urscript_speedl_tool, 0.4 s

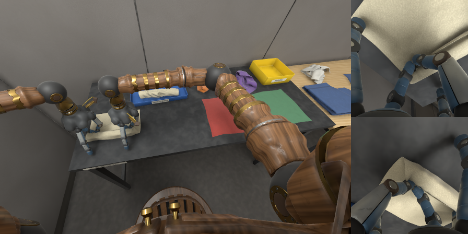R -242 625 385, 0 100 0, -100 0 -4, 0, tips 0 2 175, 116 0 177, 0 20 178, -115 0 177. L -439 627 355, 0 100 0, 96 0 27, 0, tips 0 22 179, 116 0 177, 0 3 178, -115 0 177. Base. Head -10 54. Camera 653, 0 81 59, 100 0 0

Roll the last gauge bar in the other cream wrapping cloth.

speedl(in_tool([-0.006, -0.009, 0.001, 0.00, 0.00, 0.00]), a=5) # right
rq_move(210) # right
set_thumb([0.000, -0.079, 0.014]) # right
set_index([0.060, 0.000, -0.034]) # right
set_middle([0.000, 0.057, 0.019]) # right
set_ring([-0.073, 0.000, -0.044]) # right
speedl(in_tool([0.004, -0.010, 0.000, 0.00, 0.00, 0.00]), a=5) # left
rq_move(208) # left
set_thumb([0.000, 0.049, 0.015]) # left
set_index([0.057, 0.000, -0.034]) # left
set_middle([0.001, -0.109, 0.024]) # left
set_ring([-0.061, 0.000, -0.037]) # left
set_base([0.000, 0.000, 0.000])
set_head([0.00, 0.00])
